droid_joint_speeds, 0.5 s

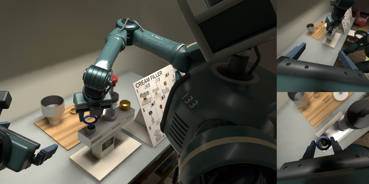R joints 98 32 -101 120 -100 100 147, 397 -152 243, 19 -33 -92, -87 -49 -1, 49. L joints 52 40 -26 103 -75 87 -55, 457 120 375, 1 -83 -56, -96 15 -24, 110. Torso joints 451. Base. Camera 209 496 761, 4 -85 -52, -99 -11 10

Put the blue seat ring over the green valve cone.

[0.00, -0.01, 0.00, 0.00, 0.01, 0.00, 0.00, 0.58, 0.00, 0.00, 0.00, 0.00, 0.00, 0.00, 0.00, 0.00, 0.001, 0.000, 0.000, 0.000]
